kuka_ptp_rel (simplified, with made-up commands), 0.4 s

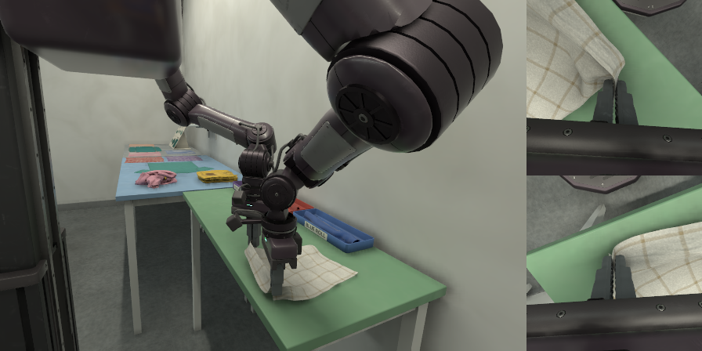R joints 41 25 -90 89 -62 -43 -22, 313 -55 28, 1 0 -100, 26 97 1, 3. L joints 29 34 -69 94 -69 -48 -11, 334 114 49, 1 0 -100, -61 79 -1, 3. Torso joints 871. Base. Camera 70 -486 365, 42 88 -21, 91 -42 3

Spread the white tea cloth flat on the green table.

R: PTP_REL {A1 2.86, A2 0.98, A3 3.70, A4 6.75, A5 -9.67, A6 -1.89, A7 8.88}
R: GRIP(5.2)
L: PTP_REL {A1 0.45, A2 0.48, A3 3.69, A4 3.27, A5 -4.34, A6 -1.85, A7 10.88}
L: GRIP(4.7)
